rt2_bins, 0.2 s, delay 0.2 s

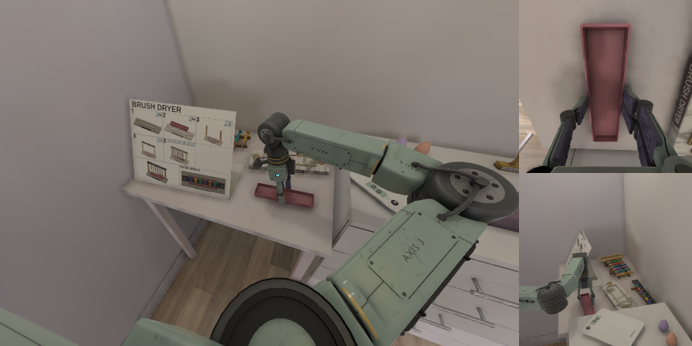R 631 51 31, 0 -19 -98, 100 1 0, 54. Base. Camera 234 23 511, 68 20 -71, 28 -96 0

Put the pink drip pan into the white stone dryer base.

0 134 128 146 129 126 133 147 128 128 128
